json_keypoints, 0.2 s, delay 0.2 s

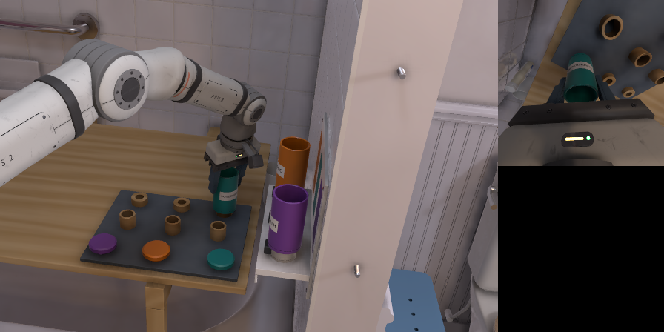R 793 -173 88, 15 19 -97, -79 61 0, 53. Base. Camera -177 -507 735, 83 24 -50, 32 -95 7
{"arm": {"points": [775.8, -195.3, 204.7, 822.5, -195.1, 88.2, 764.5, -150.6, 88.1]}, "base": [0.0, 0.0, 0.000]}

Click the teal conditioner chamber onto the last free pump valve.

{"arm": {"points": [761.0, -197.9, 244.5, 803.7, -201.7, 128.0, 760.8, -155.4, 127.9]}, "base": [0.2, 0.0, 0.000]}
